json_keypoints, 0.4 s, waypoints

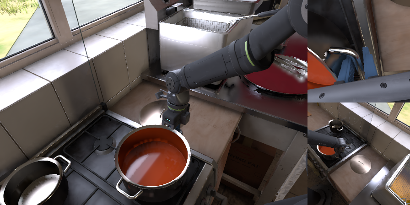R 287 -380 78, 11 11 -99, -71 -69 -15, 18. Camera 419 106 659, -11 -76 -64, -98 19 -6
{"arm": {"points": [273.6, -392.3, 197.1, 300.0, -366.5, 81.4, 273.0, -392.7, 75.6]}}

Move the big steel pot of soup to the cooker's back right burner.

{"arm": {"points": [274.2, -391.0, 188.0, 294.4, -371.6, 70.9, 280.2, -385.4, 67.9]}}
